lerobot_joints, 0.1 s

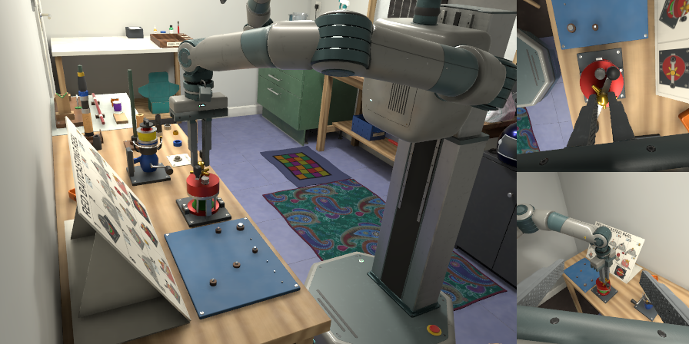R joints 74 70 -13 130 -72 77 34, 458 -267 497, 62 66 -42, 65 -73 -20, 128. L joints 105 5 -110 73 -70 77 155, 665 -40 127, 0 1 -100, 100 2 0, 19. Torso joints 626. Base. Camera 952 870 575, -40 -80 -45, -91 42 5
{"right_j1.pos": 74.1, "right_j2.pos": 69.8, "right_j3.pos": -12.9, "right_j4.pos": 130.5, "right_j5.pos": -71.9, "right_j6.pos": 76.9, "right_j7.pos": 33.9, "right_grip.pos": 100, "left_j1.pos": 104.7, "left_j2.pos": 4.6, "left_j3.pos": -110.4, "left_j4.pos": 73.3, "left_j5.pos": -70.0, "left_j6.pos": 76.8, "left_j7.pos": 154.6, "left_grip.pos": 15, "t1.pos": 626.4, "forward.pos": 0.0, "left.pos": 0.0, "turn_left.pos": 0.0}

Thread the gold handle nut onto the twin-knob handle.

{"right_j1.pos": 74.1, "right_j2.pos": 69.8, "right_j3.pos": -12.9, "right_j4.pos": 130.4, "right_j5.pos": -71.9, "right_j6.pos": 76.9, "right_j7.pos": 33.9, "right_grip.pos": 100, "left_j1.pos": 102.9, "left_j2.pos": 5.2, "left_j3.pos": -107.3, "left_j4.pos": 73.4, "left_j5.pos": -72.8, "left_j6.pos": 78.8, "left_j7.pos": 124.0, "left_grip.pos": 8, "t1.pos": 626.4, "forward.pos": -0.1, "left.pos": -0.2, "turn_left.pos": 0.0}
